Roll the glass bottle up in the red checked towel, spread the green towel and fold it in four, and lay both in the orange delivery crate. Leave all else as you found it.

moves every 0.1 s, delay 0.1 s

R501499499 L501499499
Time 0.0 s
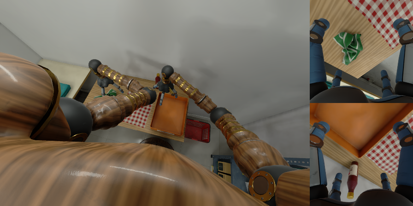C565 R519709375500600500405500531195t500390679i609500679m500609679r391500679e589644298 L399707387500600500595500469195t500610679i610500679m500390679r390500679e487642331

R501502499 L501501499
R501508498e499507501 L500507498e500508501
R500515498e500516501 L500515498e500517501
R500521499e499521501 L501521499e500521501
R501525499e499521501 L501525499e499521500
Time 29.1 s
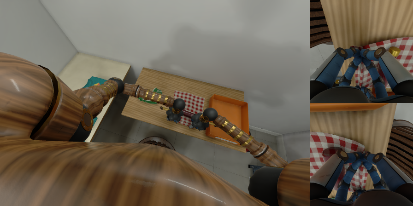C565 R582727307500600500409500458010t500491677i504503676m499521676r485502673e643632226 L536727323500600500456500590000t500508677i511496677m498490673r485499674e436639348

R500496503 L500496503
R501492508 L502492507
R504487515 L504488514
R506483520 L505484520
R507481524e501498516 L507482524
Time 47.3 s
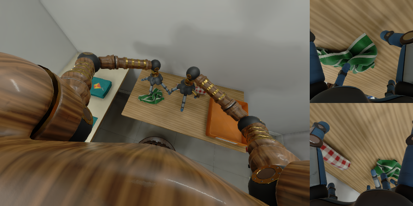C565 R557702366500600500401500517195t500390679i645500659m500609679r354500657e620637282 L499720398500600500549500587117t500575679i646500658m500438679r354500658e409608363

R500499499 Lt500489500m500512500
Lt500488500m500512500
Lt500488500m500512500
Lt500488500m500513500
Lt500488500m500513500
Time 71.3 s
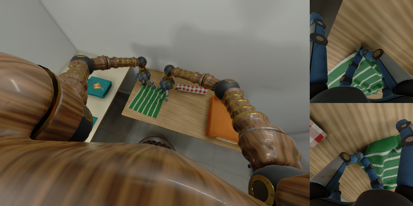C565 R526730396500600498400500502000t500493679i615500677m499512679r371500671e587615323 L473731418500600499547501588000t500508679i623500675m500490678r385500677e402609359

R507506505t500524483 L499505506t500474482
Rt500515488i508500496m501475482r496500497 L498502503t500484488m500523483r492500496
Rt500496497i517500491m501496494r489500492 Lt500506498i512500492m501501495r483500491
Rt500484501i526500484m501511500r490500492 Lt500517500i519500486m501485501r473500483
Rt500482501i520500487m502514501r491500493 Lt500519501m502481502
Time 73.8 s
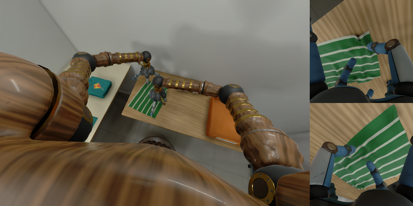C565 R502719360501600499407501538050t500465679i646500657m500535679r354500657e593619319 L483719419500600500497500600050t500534679i644500659m500465679r355500658e406607362

R469500476500506501500 L523500493501472500500
R469500476500506500500 L523499494501472500500i503500497
R468500476500506500500 L523500493500473500500
R468499477500505500500 L522500494500473500500e520508502
R470500477500505500500 L522500493500474500500
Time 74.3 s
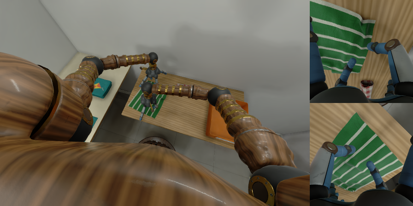C565 R484719348501600499413501549050t500465679i646500657m500535679r354500657e581625319 L496719416500600500446500584050t500534679i644500660m500465679r355500658e414613362

R472500479500505501500e478506500 L520499495501476500500
R479500484500504501500 L516500495500482500500
R487500489 L510499496500489500500
R495499494500501500500 L505499498500495500500
R499499498 L502499499
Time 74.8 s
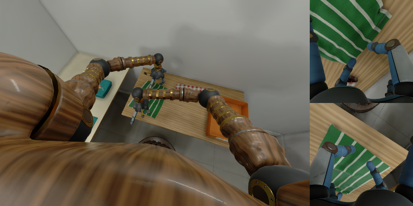C565 R471719339501600499417501556050t500465679i646500657m500535679r354500657e570628319 L505719414500600500417500556050t500534679i644500660m500465679r355500658e421617362

hold
hold
R500502503501501501500 L502502498501502500500
R498507507501503501500 L504506498501504500500
R496513511500505500500 L506513497500505501500
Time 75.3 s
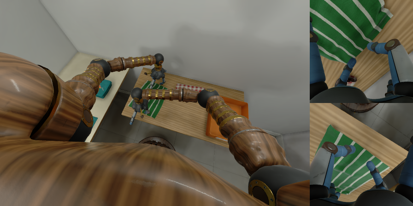C565 R470720339500600499417500556050t500465679i646500657m500535679r354500657e569628318 L506720414500600500417500556050t500534679i644500660m500465679r355500658e421617361

R495518513501506500500 L507518497500506501500
R497521509501504501500 L506521496501504500500
R499521504501502501500e493505496 L503521497501502500500
R499517501e494503498 L502518498
R500513499 L501513499
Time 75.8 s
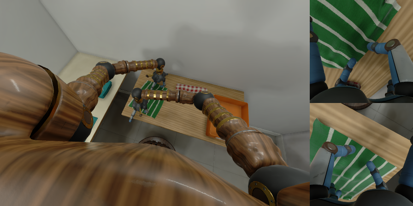C565 R468730345500600500422500563050t500465679i646500657m500535679r354500657e564632316 L508730413499600500422499563050t500534679i644500660m500465679r355500658e427621360

R501508498 L500508498
R501504499 L500503499
hold
hold
Rt500504500m500495500 Lt500495500i502500498m500504500
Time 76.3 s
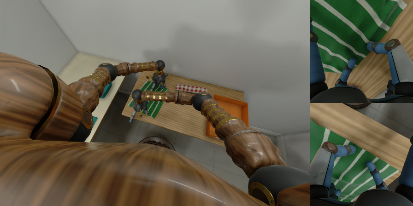C565 R468734346500600500422500563049t500466678i646500657m500535679r354500657e563633316 L508734414499600501422499563049t500534679i644500660m500466679r355500658e429623360

L500502499500500500500
Rm500495500 Lt500495500m500504500
R501502498t500503501m500495500 Lt500496500i503500497m500504500
Rt500503501m500496500 Lt500496501m500504501
Rt500503501m500496501 Lt500496501
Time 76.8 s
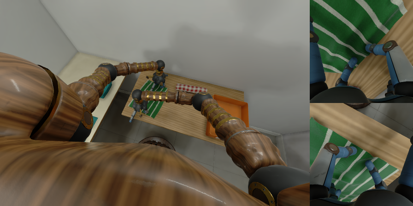C565 R468734346500600500422500563039t500470678i646500657m500529678r354500657e563633316 L508734414499600501422499563038t500528678i642500661m500470678r355500658e429623360

Rt500504500m500496500 Lt500496501m500503501
Rt500504500m500495500 Lt500495500m500504500
Rt500504500m500495500 Lt500495500m500505500
Rt500503501 Lt500495500
Rt500503501m500496501 Lt500496500m500504500
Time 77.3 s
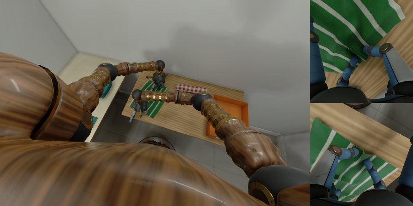C565 R468734346500600500422500563025t500477678i646500657m500522678r354500657e563633316 L508734414499600501422499563024t500520678i642500661m500477678r355500658e429623360

Rt500503501m500496501 Lt500496501m500504501
Rt500504500m500496500 Lt500496501
Rt500504500m500495500 Lt500497501m500504501
Rt500504500m500495500 Lt500496500m500504500
Rt500503501 Lt500496500m500505500
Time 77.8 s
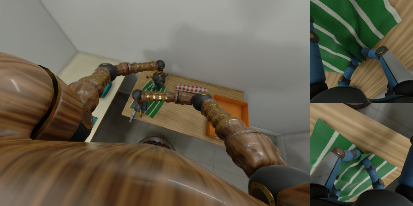C565 R468734346500600500422499563013t500484678i646500657m500516678r354500657e563633316 L508734414499600501422499563010t500512679i642500661m500483679r355500658e429623360

Rt500503501m500496501 Lt500496500m500504500
Rt500503501m500496501 Lt500496501m500504501
Rt500504500m500496500 Lt500501500m500504500
Rt500504500m500494501 Lt500496498m500506497
Rt500505497i499500501m500492496r501500501 Lt500485491i501500499m500521487r504500503
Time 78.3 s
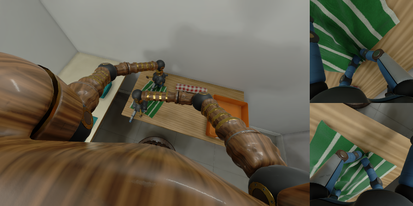C565 R468734346500600501422499563002t500488679i646500657m500510679r354500657e563632316 L508734414500600501422499563001t500508680i642500661m500488680r355500658e429622360

Rt500515491i494500505m500478486r506500505 Lt500476485i497500502m500531477r507500505
Rt500526483i493500506m500466473r508500506 Lt500473482i493500505m500536473r508500506
Rt500528481i492500506m500462470r508500506 Li493500505r508500506
Rt500528482i492500506r508500506 Li496500503r507500505
Ri492500506r508500506 Li499500501r508500505
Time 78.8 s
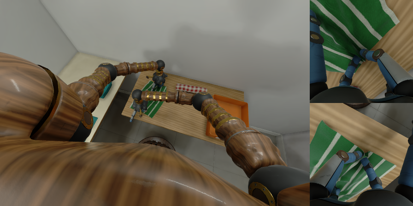C565 R468734346500600501422499563000t500489679i640500662m500509680r361500663e563632316 L508734414500600501422499563000t500508679i631500669m500488679r362500663e429623360

Ri492500505r508500505 Lr508500505
Ri492500505r508500505 Li501500499r507500504
Ri492500505r508500505 Lr505500504
Ri492500505r508500505 Lr505500503
Ri491500505r508500504 Li497500502r505500503
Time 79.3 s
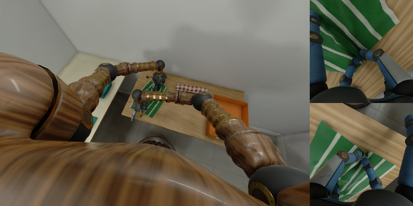C565 R468734346500600501422499563000t500489680i628500670m500509680r372500670e563632316 L508734414499600501422499563000t500508679i629500671m500488679r373500670e429623360

R501500498i491500504r508500504 L501499498i495500503r507500504
R501495498i493500504r507500504 L501494498e500495503
R501487499i495500502 L500485499i498500501r505500503
R501479499 L500477499i498500501r505500503
R501479498 L501478498
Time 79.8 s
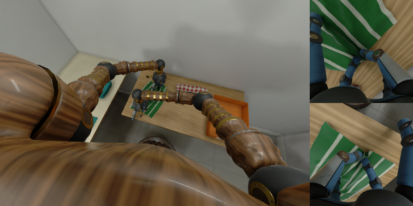C565 R468731345500600500422499563000t500489680i617500676m500509680r383500676e564632316 L508731413499600501422499563000t500508679i624500674m500488679r380500675e427621360

R501484498r501500500 L501483498i498500501
R500491499 L500491498i498500501
Lr501500500
R501499499 L500500499i498500501
hold
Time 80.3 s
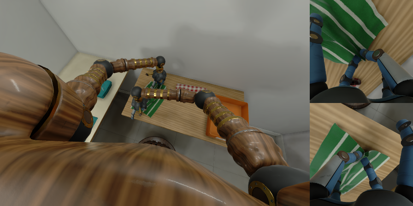C565 R468724345499600501422499563000t500489680i615500677m500509680r385500677e566630318 L508724413500600501422499563000t500508679i623500674m500488679r384500677e424618362

hold
Li498500500
hold
L501499499i498500501
Li496500502
hold
L501499498i497500501
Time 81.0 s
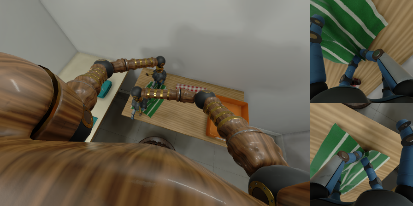C565 R468724345500600500422499563000t500489680i615500677m500509680r385500677e566630317 L508724413500600500422499563000t500508679i619500676m500488679r385500677e425618361

hold
R500498499 L500497499
R500493499500499500500e499494505 L497492501500499500500
R499485500500498500500 L494485503500498500500
R497476501500497500500 L490476505500497500500
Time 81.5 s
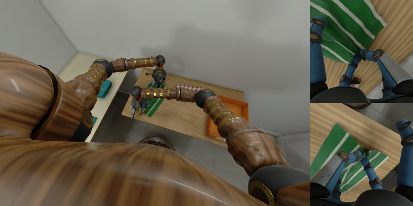C565 R468722345500600500422499562000t500489680i615500677m500509680r385500677e566629318 L507722414499600500422499562000t500508679i616500677m500488679r385500677e424618362

R496468502500496500500 L486468507500496500500e486484505
R496464502500495500500 L484463509500495500500e485482506
R496463502500495500500 L484462509500495500500e485483505
R496465502500495500500 L484464508500495500500e487485504
R496468502499496500500 L487468507500496500500e490486504
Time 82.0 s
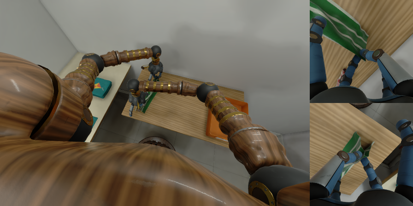C565 R465704347499600501417499555000t500489680i615500677m500509680r385500677e567622323 L499704419500600501417499555000t500508679i616500677m501488679r385500677e414610364

R497477500499497500500 L491477504499497500500
R499486500500498500500 L494485503
R500494499
hold
R501499498 L501499498
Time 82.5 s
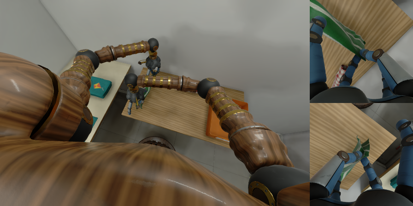C565 R464695348499600500414499552000t500489680i615500677m500509680r385500677e566617326 L495695421500600500415500552000t500508679i616500677m501488679r385500677e410605364

hold
hold
hold
hold
hold
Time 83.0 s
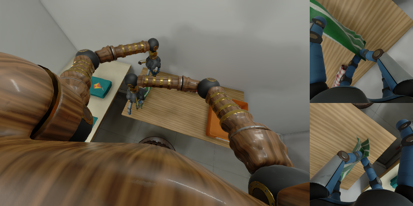C565 R464695348499600500414499552000t500489680i615500677m500509680r385500677e566617326 L495695421500600500415500552000t500508679i616500677m501488679r385500677e410605364

hold
hold
hold
hold
R503504498 L503504498
R506510497 L506510496
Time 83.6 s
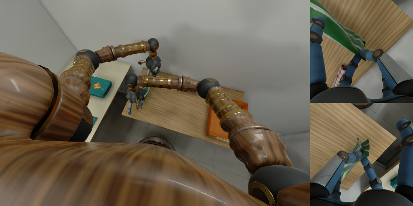C565 R464695348499600500414499552000t500489680i615500677m500509680r385500677e566617326 L495695421500600500415500552000t500508679i616500677m501488679r385500677e410605364

R511517495 L510517494501499501500
R515523493e510508494 L513522494
R518525492 L517525492
R520524490 L520525491
R523524489 L522524490
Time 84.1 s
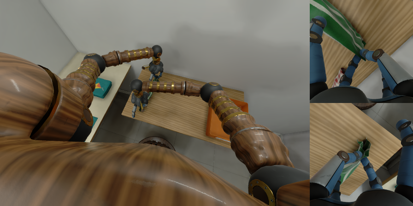C565 R471707345499600500414499552000t500489680i615500677m500509680r385500677e572621323 L502707418499600500414499552000t500508679i616500677m501488679r385500677e416610364

R524523490 L523522489e523510500
R524522489500500499500 L524522489e524509500
R524522489 L524521489e526511498
R524522490 L523522489e526512497
R524522489 L523521490e526511497
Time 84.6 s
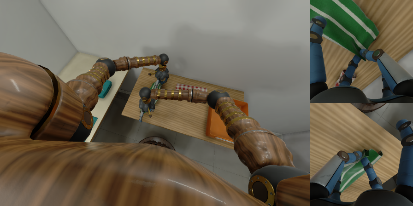C565 R484721340500600500414500552000t500489680i615500677m500509680r385500677e582628316 L515721413499600500414499552000t500508679i616500677m501488679r385500677e428617363

R522520490 L522520489e525510497
R520517491 L521517490e524508497
R517514492 L517514492e521506497
R514511492 L514511493
R510507494 L510507495
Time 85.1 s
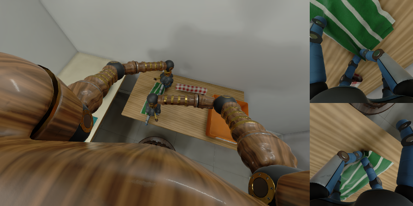C565 R495730335500600500414500552000t500489680i615500677m500509680r385500677e591632310 L525731408499600501414499552000t500508679i616500677m501488679r385500677e440621361

R507505496t500526482i501500500m500462471 L506503496t500475482
Rt500517487i508500496m500474480r492500496 L503501498t500484488i508500496m499525481r492500496
R501500499t500500495i517500491m500497493r480500489 Lt500503496i517500491m499504493r483500491
Rt500487500i522500487m500514499r480500489 Lt500517501i523500487m499489499r477500486
Rt500486500m500517500r479500486 Lt500518501i520500487m499486501r482500488
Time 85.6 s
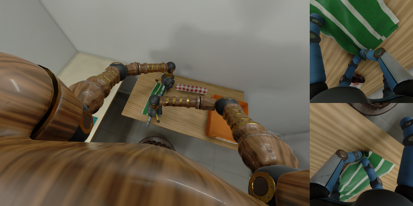C565 R497732334500600500414500552001t500488677i626500672m500509677r373500671e594633308 L528733407499600501414499552001t500509677i626500672m500489676r374500672e443623361

Rt500485502i514500490m500519502r485500488 Lt500516502i515500489m500484504r486500490
Rt500495501i510500492m500509502 Lt500505500i509500492m500492502
Lm500498501r494500496
R500498499m500499501 L500498499i503500497r496500497
R500493499 L500492499t500499500i503500497
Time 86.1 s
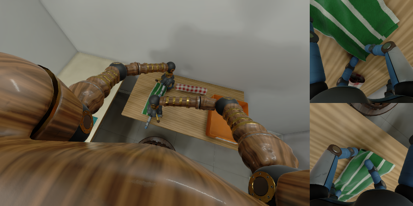C565 R497732334500600500414500552032t500474679i645500658m500526679r354500657e594632308 L528733407499600501414499552032t500526679i642500661m500474679r355500659e443623361

R500487500e503493505 L500486499i503500497
R501479501500501500500e505490506 L498477499i503500497
R501474503500504500500t500498500m500502500e505491505 L494471499
R501478509500510500500t500493500m500508500 L487472500i503500497
R502485515500516500500 L480477502
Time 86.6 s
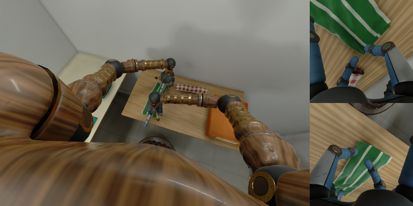C565 R497723335500600500417500556032t500474679i645500658m500526679r354500657e595629310 L526722407499600501414499552030t500525679i641500662m500475679r354500657e438619363

R502492520500521500500 L473481503
R503496523500525500500 L469483504i503500497e473492501
R503498524500526500500 L467484504i503500497e473491500
R503498525501525500500 L468485504i506500494e474492498
R503498525501525500500 L469485503i507500494e475493497
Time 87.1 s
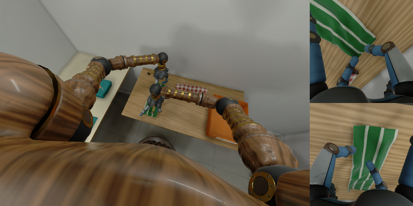C565 R499720348500600500450500586045t500468679i645500658m500533679r354500657e594633308 L510712410499600501414499552030t500525679i639500664m500475679r354500657e422615363

R504498524500525500500 L468484503e475493497
R504497524501525500500 L468484504e477492497
R503497524501525500500 L468485504e477491496
R503498524501525500500 L468484503
R503498524501525500500e488500505 L468484503
